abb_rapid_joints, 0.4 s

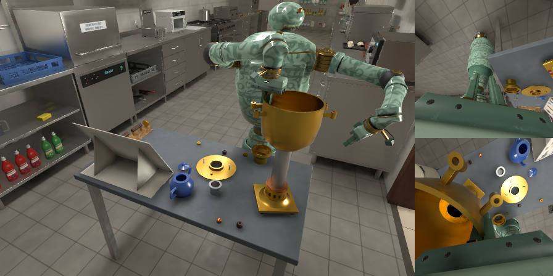R joints 113 18 -88 68 147 -129 129, 561 -112 415, 0 -2 -100, -52 -86 2, 3. L joints 88 56 -91 88 149 -114 102, 433 299 206, -42 -26 -87, 54 -84 -1, 21. Torso joints 317. Base. Camera 1390 -265 788, -85 -6 -52, -7 100 0
T_ROB_R: MoveAbsJ [113.5,17.9,-87.8,68.1,147.1,-129.2,129.0], vmax, fine, tool0;
T_ROB_R: g_MoveTo 2.5;
T_ROB_L: MoveAbsJ [87.8,55.6,-91.5,87.8,149.1,-114.2,101.6], vmax, fine, tool0;
T_ROB_L: g_MoveTo 20.8;
Set_torso [316.5];
Set_base [0.0,0.0,0.0];

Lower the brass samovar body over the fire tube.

T_ROB_R: MoveAbsJ [104.3,21.4,-86.3,75.1,134.8,-119.5,125.7], vmax, fine, tool0;
T_ROB_R: g_MoveTo 0.0;
T_ROB_L: MoveAbsJ [87.8,55.7,-91.5,88.1,149.0,-114.1,101.7], vmax, fine, tool0;
Set_base [0.1,0.1,0.0];
